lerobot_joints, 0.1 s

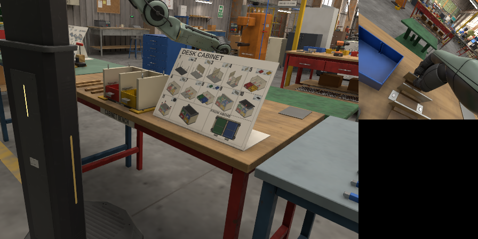R joints 43 37 38 27 -43 -43, 648 -424 906, 5 -1 -100, 97 -25 5, 0, tips 19 47 148, 30 64 150, 7 64 149, -13 48 72. Torso joints 836. Base. Camera -707 -848 1233, 83 43 -34, 48 -88 6
{"j1.pos": 43.4, "j2.pos": 37.3, "j3.pos": 38.2, "j4.pos": 27.3, "j5.pos": -42.9, "j6.pos": -43.5, "grip.pos": 0, "thumb_x.pos": 19.3, "thumb_y.pos": 46.8, "thumb_z.pos": 147.8, "index_x.pos": 30.1, "index_y.pos": 64.0, "index_z.pos": 149.5, "middle_x.pos": 7.4, "middle_y.pos": 64.4, "middle_z.pos": 149.2, "ring_x.pos": -13.1, "ring_y.pos": 48.5, "ring_z.pos": 72.4, "t1.pos": 836.2, "forward.pos": 0.0, "left.pos": 0.0, "turn_left.pos": 0.0}

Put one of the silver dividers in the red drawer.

{"j1.pos": 43.4, "j2.pos": 36.1, "j3.pos": 42.3, "j4.pos": 26.0, "j5.pos": -45.5, "j6.pos": -41.6, "grip.pos": 0, "thumb_x.pos": 20.6, "thumb_y.pos": 58.1, "thumb_z.pos": 143.6, "index_x.pos": 29.5, "index_y.pos": 58.3, "index_z.pos": 147.1, "middle_x.pos": 7.4, "middle_y.pos": 58.7, "middle_z.pos": 146.0, "ring_x.pos": -13.1, "ring_y.pos": 49.5, "ring_z.pos": 69.4, "t1.pos": 836.3, "forward.pos": 0.1, "left.pos": 0.0, "turn_left.pos": 0.0}
